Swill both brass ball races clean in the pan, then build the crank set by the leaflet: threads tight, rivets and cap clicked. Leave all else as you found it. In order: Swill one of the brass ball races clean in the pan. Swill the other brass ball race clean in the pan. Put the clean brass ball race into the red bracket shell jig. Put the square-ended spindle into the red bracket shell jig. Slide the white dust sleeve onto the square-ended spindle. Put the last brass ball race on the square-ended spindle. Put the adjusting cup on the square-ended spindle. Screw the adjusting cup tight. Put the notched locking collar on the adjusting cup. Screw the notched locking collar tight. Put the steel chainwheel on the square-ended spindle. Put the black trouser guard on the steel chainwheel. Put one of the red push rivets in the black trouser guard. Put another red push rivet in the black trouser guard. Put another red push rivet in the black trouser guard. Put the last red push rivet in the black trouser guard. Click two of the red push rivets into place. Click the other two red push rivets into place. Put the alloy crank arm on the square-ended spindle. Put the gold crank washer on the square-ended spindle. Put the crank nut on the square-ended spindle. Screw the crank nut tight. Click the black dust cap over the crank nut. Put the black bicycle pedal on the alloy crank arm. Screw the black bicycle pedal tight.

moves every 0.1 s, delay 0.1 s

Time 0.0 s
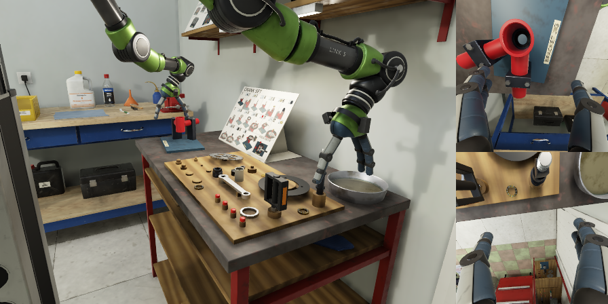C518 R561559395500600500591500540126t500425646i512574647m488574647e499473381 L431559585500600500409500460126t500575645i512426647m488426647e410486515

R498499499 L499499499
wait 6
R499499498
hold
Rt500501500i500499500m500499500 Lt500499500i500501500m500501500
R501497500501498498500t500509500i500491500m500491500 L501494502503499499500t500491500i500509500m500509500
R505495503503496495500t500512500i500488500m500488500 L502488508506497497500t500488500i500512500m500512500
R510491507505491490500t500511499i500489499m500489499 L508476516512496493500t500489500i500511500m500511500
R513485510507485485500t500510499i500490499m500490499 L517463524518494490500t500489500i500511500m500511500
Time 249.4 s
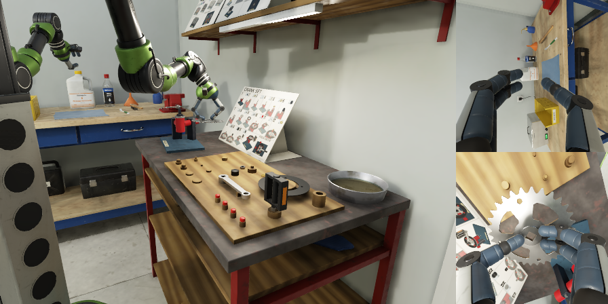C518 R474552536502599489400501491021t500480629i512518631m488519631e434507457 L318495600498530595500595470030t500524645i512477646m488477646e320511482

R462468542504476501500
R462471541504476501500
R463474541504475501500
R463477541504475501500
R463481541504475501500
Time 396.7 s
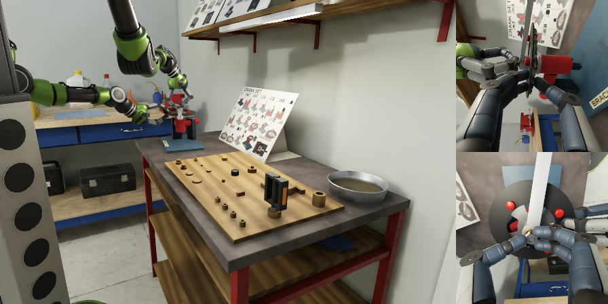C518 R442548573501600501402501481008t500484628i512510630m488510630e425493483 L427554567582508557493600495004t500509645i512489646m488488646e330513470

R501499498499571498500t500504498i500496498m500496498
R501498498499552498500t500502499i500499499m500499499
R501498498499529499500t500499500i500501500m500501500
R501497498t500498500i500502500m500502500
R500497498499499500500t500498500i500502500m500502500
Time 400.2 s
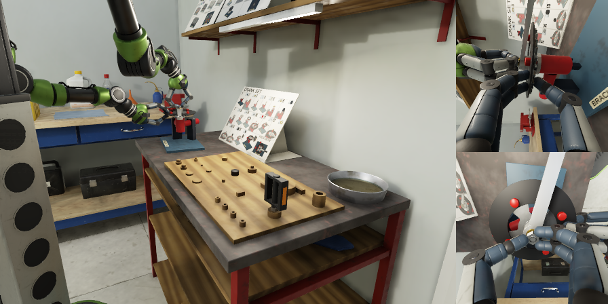C518 R442549573501600501404501470008t500486629i512512630m488511630e425493483 L427554567582509557493600495004t500509645i512489646m488489646e329513470

R500498498499571499500t500505498i500497499m500498499
R500497498499552498500t500501500i500499500m500499500
R500496498499529499500t500499500i500501500m500501500
Rt500498500i500503500m500502500
R499496498500499500500t500497500i500503500m500503500
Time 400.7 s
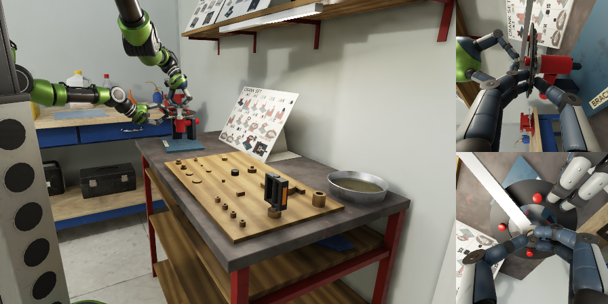C518 R443548573503600499410503544009t500485629i512512630m488512630e425480496 L427554567582509557493600495004t500509645i512489646m488489646e329513470

R499497498500478500500
R499498498500454500500
R500499498500436500500i500502500m500502500
R500499498500428500500m500502500
R501499498501426499500i500501500
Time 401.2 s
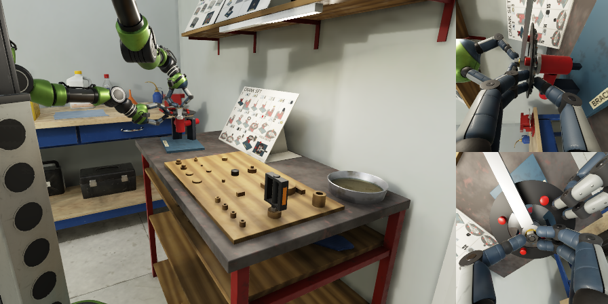C518 R442548574502600500400502498015t500483629i512515630m488515630e425491485 L427554567582508557493600495004t500509645i512489646m488489646e329513470

R501499498501426499500
R501499499501426499500t500501500
R501498500501430499500t500504500i500496500m500496500
R500499500502449499500t500502500
R500500500502472500500t500499500i500496500m500496500
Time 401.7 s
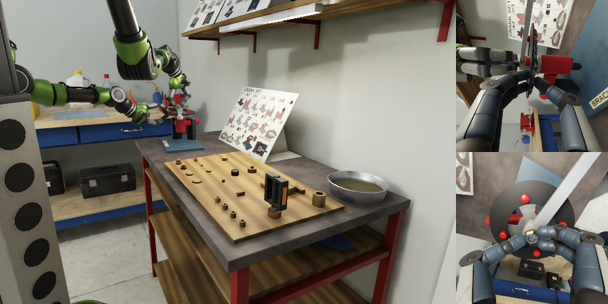C518 R442548573501600501450501414013t500484629i512514630m488514630e428501471 L427554567582509557493600495004t500509645i512489646m488489646e329513470

Ri500496500m500495500
R500501499501501501500i500495500
R500501498500523500500t500502499i500500499m500500499
R500501499500546500500t500506498i500499499m500499499
R500501499500564500500t500508496i500497498m500497498
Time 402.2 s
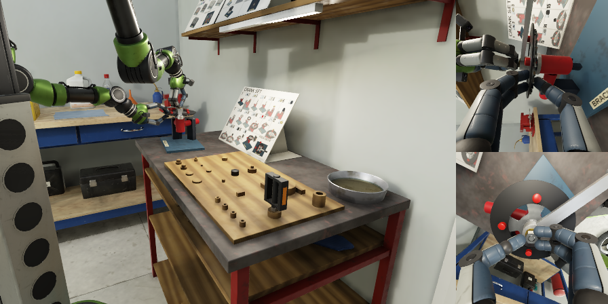C518 R442548573501600502453502412011t500483629i512511630m488511630e428501471 L427554567582508557493600495004t500509645i512489646m488489646e330513470

R500500500500572500500t500508496i500496498m500495497
R500500499500574499500i500495498m500494497
R500500499500575499500t500506497
R501500499500575499500
R501500498499571499500t500504498i500496498m500495498
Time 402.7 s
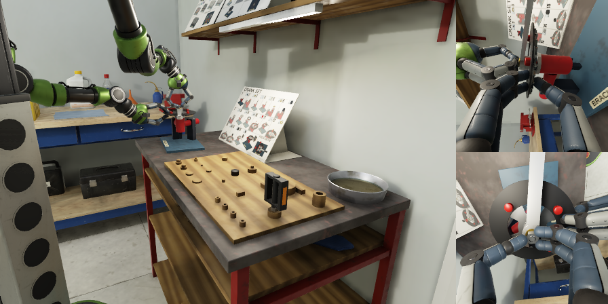C518 R442548574501600501400501491010t500485628i512511630m488512630e425490487 L427554567582508557493600495004t500509645i512489646m488489646e329513470

R501499498499552499500t500502499i500499499m500498499
R501498497t500499500i500501500m500501500
R500498498499512499500t500498500i500502500m500502500
R500497498499500500500m500502500 Lt500491496
R499497498499478500500
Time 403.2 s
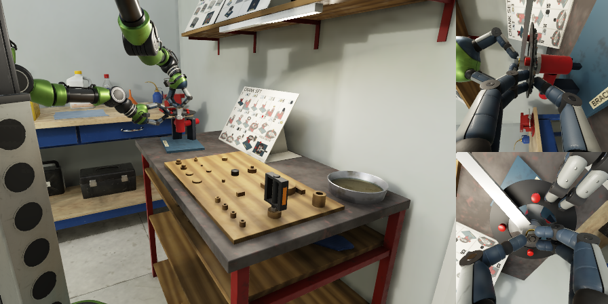C518 R443548573502600499411503545013t500483628i512513630m488513630e425480496 L427554567582509557493600495004t500509645i512489646m488489646e329513470

R500498498500454500500
R500499498500436500500t500501500i500503500m500503500
R500499498500428500500t500500501
R500498498501426499500m500502500
R501499498501426499500
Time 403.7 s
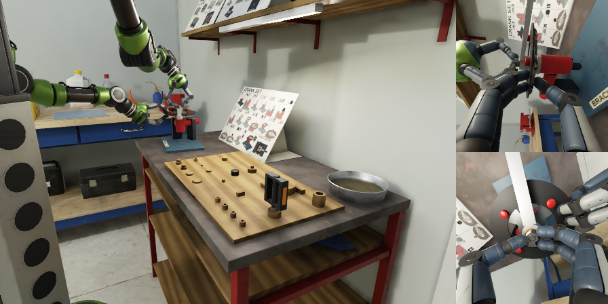C518 R442548574501600499403501478016t500483629i512516630m488516631e425494481 L427554567582508557493600495004t500510645i512489646m488489646e329513470

R501499499502426499500
R501499500502430499500
R500498500502449500500
R501498500502472500500
hold
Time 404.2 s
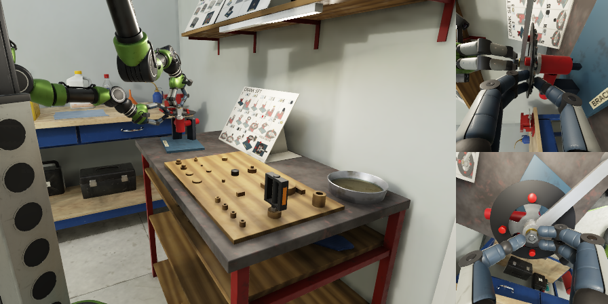C518 R442548574501600502459502409017t500482629i512516630m488516631e429501470 L427554567582509557493600495004t500510645i512489646m488489646e329513470

hold
hold
hold
R499499499500500500500
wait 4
R500501498t500504500i500496500m500496500
Rm500495500
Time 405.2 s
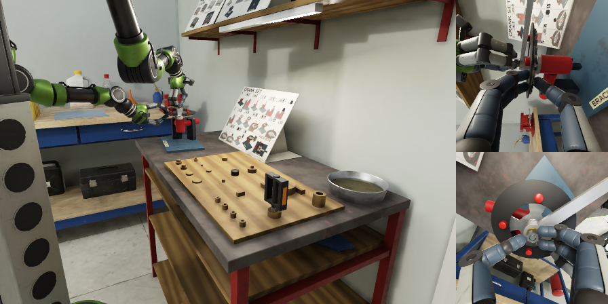C518 R442548574501600503464503407016t500483629i512516630m488516631e429502470 L427554567582509557493600495004t500510645i512489646m488489646e329513470

R500502498t500505500i500495500m500495500
R500502499500503500500t500499500i500495500m500495500
R499502498499523500500i500498500m500501500
R499501498499545500500t500503498i500499499m500498498
R500501499500564500500t500507497i500499499m500497498
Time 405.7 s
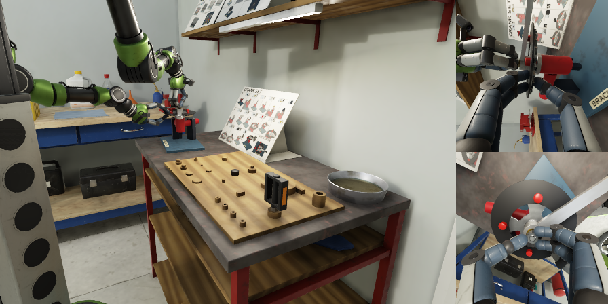C518 R442548573501600502453502412010t500484629i512511630m488512631e428501471 L427554567582509557493600495004t500510645i512489646m488489646e329513470

R500499500501572500500t500509496i500496498m500495498
R500499500501575499500i500496498m500495498
R500499499500575499500
R500499499499575499500
R500499499499571499500t500505497m500496498
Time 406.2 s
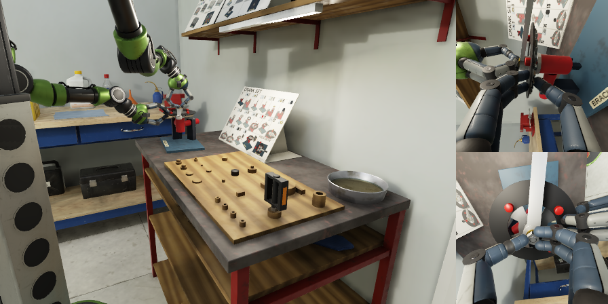C518 R443549573501600501400501491007t500487629i512511630m488511630e425490487 L427554567582509557493600495004t500510645i512489646m488489646e329513470

R500498499499552498500t500502499i500499499m500499499
R500497498t500499500i500501500m500501500
Rt500498500i500502500m500502500
R500496499500500500500t500497500i500503500m500503500
R500497499500478500500
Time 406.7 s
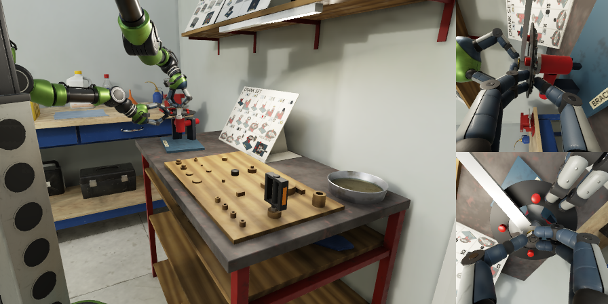C518 R443549573503600499411503545011t500484629i512512630m488513630e425480496 L427554567582509557493600495004t500510645i512489646m488489646e329513470

R500497499500455500500i500502500
R500499498500436500500t500501500i500502500m500502500
R500499498500428500500t500500501
R500499498501426499500
R500499498501426499500
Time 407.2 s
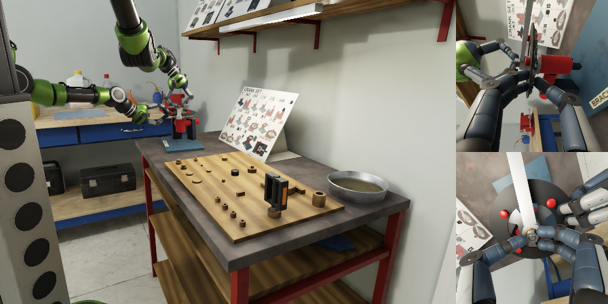C518 R442548574501600500403501477015t500483629i512516630m488516630e425494481 L427554567582509557493600495004t500510645i512489646m488489646e329513470

R500499499501426499500t500500499
R501499499501430499500t500505500i500497501m500496501
R501499500502449500500i500496501
Rt500499500i500496500m500495500
R499501499i500495500m500499500
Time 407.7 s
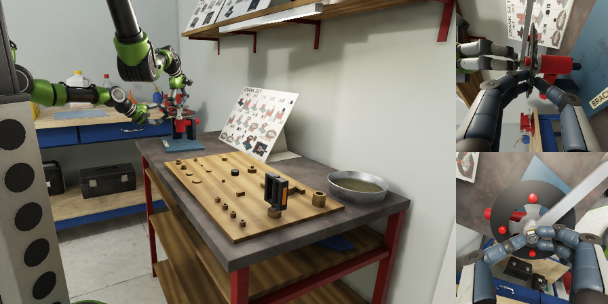C518 R443548574501600502459502409011t500485630i512513631m488513631e429501470 L427554567582509557493600495004t500510645i512489646m488489646e329513470

R499502499501501500500t500498499i500495500m500500499
R499501499500522500500t500501499i500501500m500499499
R499501499500545500500t500504498i500499498m500497498
R500500499500564500500t500507497i500497498m500495498
R500499500500572500500t500508496i500495497m500494497
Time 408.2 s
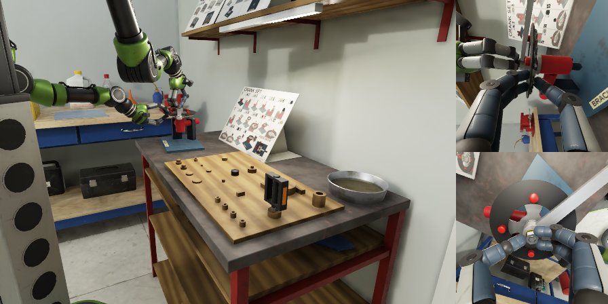C518 R442549573501600501439502421010t500484629i512511630m488512630e427500473 L427554567582509557493600495004t500510645i512489646m488489646e329513470

R500499499500574499500
R500498499500575499500t500506497m500495498
R500498499500575499500
R500498498499571499500t500504498i500497499m500497499
R500497498499552498500t500501500i500499500m500499500
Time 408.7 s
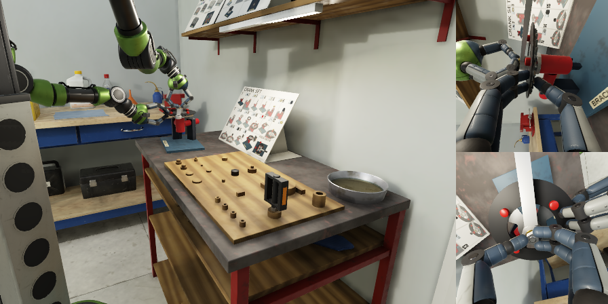C518 R442549574501600501401501512007t500486628i512510629m488510629e425486491 L427554567582509557493600495004t500510645i512489646m488489646e329513470

R500496498t500499500i500501500m500501500
R500496498t500498500i500502500m500502500
R500496498499499500500t500498499i500503499m500503499
R500496498500478501500
R500497499500455501500i500501499
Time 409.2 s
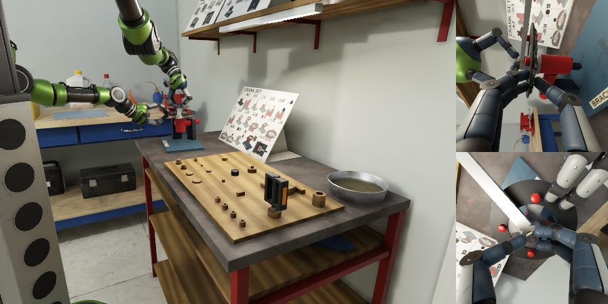C518 R443548574503600499410503543012t500483628i512512630m488513630e425481495 L427554567582509557493600495004t500510645i512489646m488489646e329513470

R500499498500437500500t500501500
R500499498500428499500t500501501i500503501m500502501
R500499498501426499500t500500501m500502501
R500499498501425499500m500502501
R500499499501426500500
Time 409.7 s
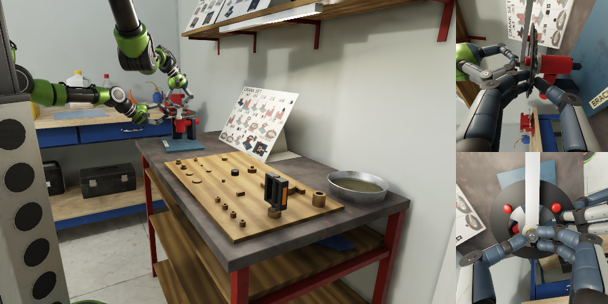C518 R442548574502600500409501458014t500483628i512515630m488515630e426497478 L427554567582508557493600495004t500510645i512489646m488489646e329513470

R501499499501430500500
R501498500502449500500
hold
R500499500502489500500
hold
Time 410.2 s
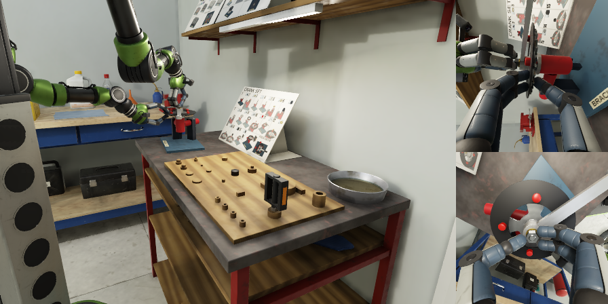C518 R443548574501600502463502407015t500483629i512516630m488516630e429501470 L427554567582509557493600495004t500510645i512489646m488489646e329513470

Rt500500501
hold
Rm500501501
hold
Rt500499500i500501501
hold
Rt500501500i500500501m500499500
Rt500505500i500495500m500495500
R500500498
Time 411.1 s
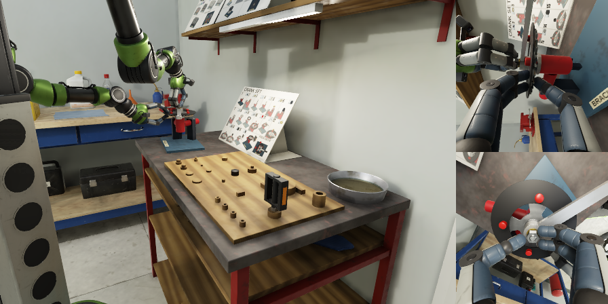C518 R442548574501600503464503407014t500484630i512515631m488515631e429502470 L427554567582509557493600495004t500510645i512489646m488489646e329513470

R499501498t500505500i500495500m500495500
R499502498t500499500i500500499m500495500
R499502498499515500500t500503498i500498499m500498499
R500502498499537500500t500506496i500496497m500496497
R500502498499558500500t500509495i500494497m500495496
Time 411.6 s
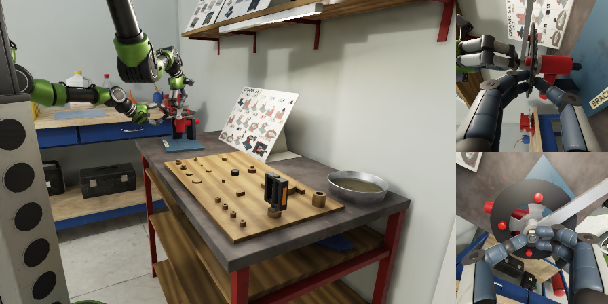C518 R442548573501600502452502412010t500485629i512513630m488512631e428501471 L427554567582509557493600495004t500510645i512489646m488489646e329513470

R500501499500570500500
R500501499500574499500
R500501499500575499500
R500501498500575498500
R500501498500575498500t500507497i500495498
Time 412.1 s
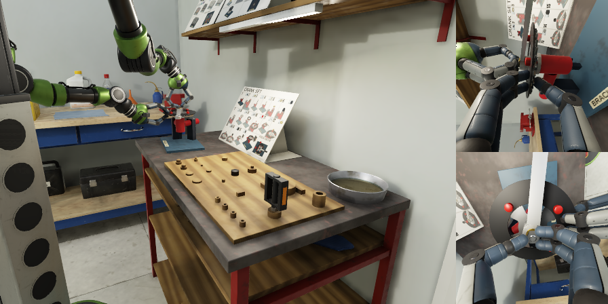C518 R442548573501600500400501493009t500486628i512513630m488512631e425491485 L427554567582508557493600495004t500510645i512489646m488489646e329513470

R500500498499561498500t500503498i500497499m500497498
R500499498499539499500t500499500i500500501m500501500
R500499498499518499500t500498500i500502500m500502500
R500498498t500498500i500503500m500503500
R500498498500487500500
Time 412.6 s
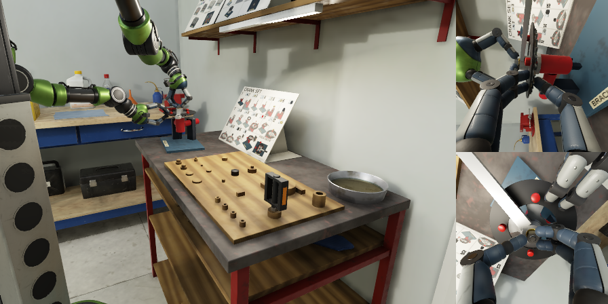C518 R443549573502600499411503545013t500484629i512514630m488514631e425480496 L427554567582509557493600495004t500510645i512489646m488489646e329513470

R499498498500463500500t500499500
R500499498500442500500
R500498498500431500500
R501498498501427499500
R500498498501426499500t500501500m500502500
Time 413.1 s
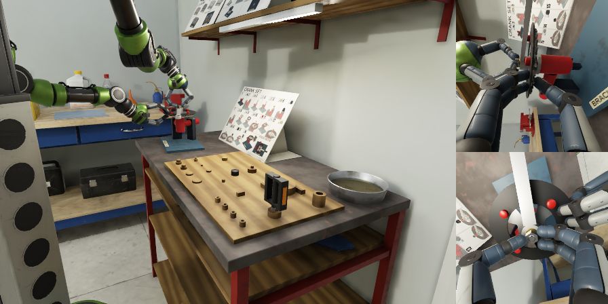C518 R442548574501600500403501476015t500483629i512516630m488515631e425493483 L427554567582509557493600495004t500510645i512489646m488489646e329513470

R501499498501425499500
R501499499501426500500t500499501i500499500m500499500
R501499500502440500500i500495500m500495500
R500500500502463500500
Ri500495500m500495500
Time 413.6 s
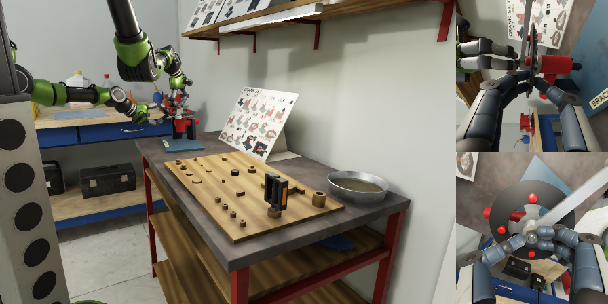C518 R442548573501600501460502408013t500482630i512512631m488513631e429501470 L427554567582509557493600495004t500510645i512489646m488489646e329513470

R500501499i500495500m500495500
R500501499500514500500i500495500m500499500
R500501499500537500500t500501499i500500499m500499499
R500500499500558500500t500505498i500499498m500498498
R500500500500569500500t500507496i500498498m500495497
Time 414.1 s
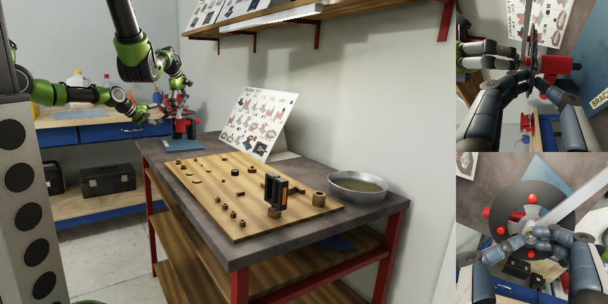C518 R442549573501600501437501422010t500483629i512509630m488510630e427500473 L427554567582509557493600495004t500510645i512489646m488489646e330513470

R500499500500574499500t500507496i500497498m500494497
R500499500500575499500i500496499
R500498499500575498500
R501498499500575498500t500505498
R501497498499561498500t500503499i500498499m500498499
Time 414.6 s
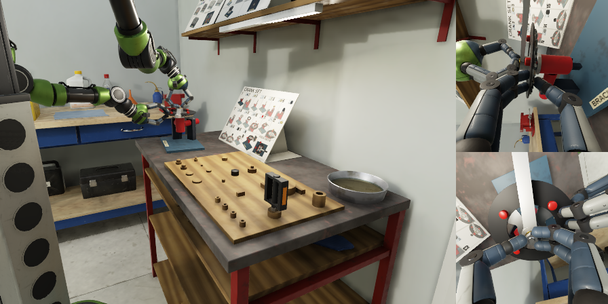C518 R442549573501600500401501514007t500484628i512508630m488510630e425487489 L427554567582508557493600495004t500510645i512489646m488489646e330513470

R501497498499538499500t500499500i500501500m500501500
R501497498t500498500i500502500m500502500
R501496498t500498500i500503500m500502500
R500496498500487500500 L500499498
R500497499500464500500
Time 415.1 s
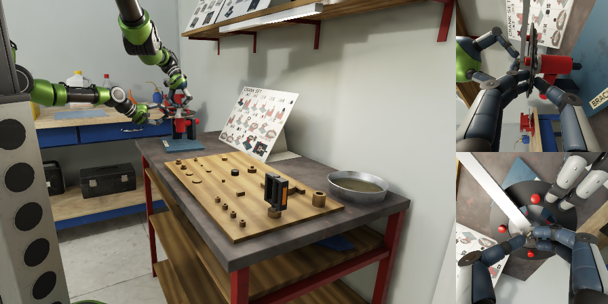C518 R443548573502600499410502543013t500482628i512511630m488513631e425481495 L427554567582509557493600495004t500510645i512489646m488489646e329513470

R499498499500443500500t500502499
R500499498500431500500i500500499m500500499
R500499498500427499500
R500499498501426499500t500501500i500501500m500501500
R500499498501425499500
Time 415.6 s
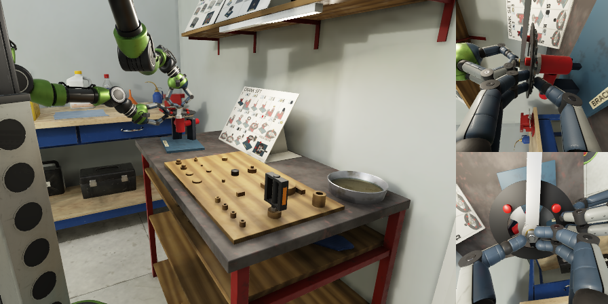C518 R442548574501600500410501456012t500483628i512512629m488513630e425496479 L427554567582508557493600495004t500510645i512489646m488489646e329513470

R501499499501426500500t500501500
R501499500502440500500
R501499500502463500500
hold
R500499499501495500500t500501501
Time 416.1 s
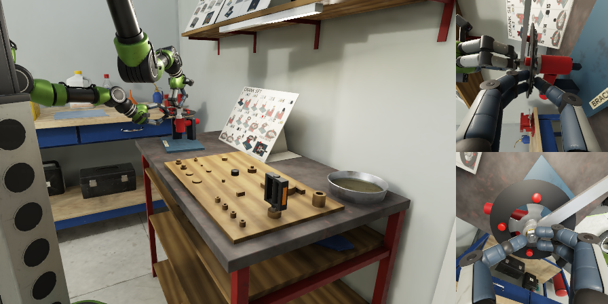C518 R442548574501600502463502407011t500484628i512512630m488513630e429501470 L427554567582509557493600495004t500510645i512489646m488489646e330513470

hold
hold
Rt500500499
hold
Rt500499499
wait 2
R500500499t500503502i500496501m500496501
R500501499t500502502
Rt500498501i500499500m500495500
